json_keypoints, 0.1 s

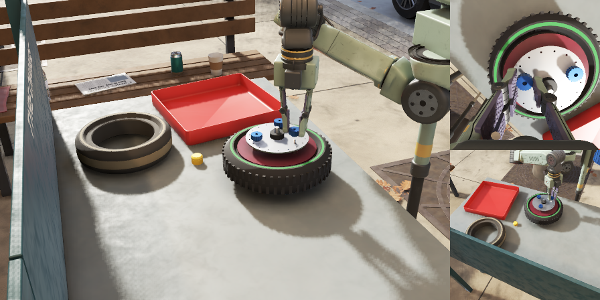R 594 33 1028, 0 0 -100, 82 -57 0, 23. Camera 1036 962 1547, -25 -83 -49, -95 31 -4
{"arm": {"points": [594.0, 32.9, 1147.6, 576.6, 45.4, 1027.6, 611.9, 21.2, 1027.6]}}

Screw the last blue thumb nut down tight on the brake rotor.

{"arm": {"points": [594.1, 32.9, 1141.6, 586.0, 39.0, 1021.6, 602.5, 27.7, 1021.6]}}
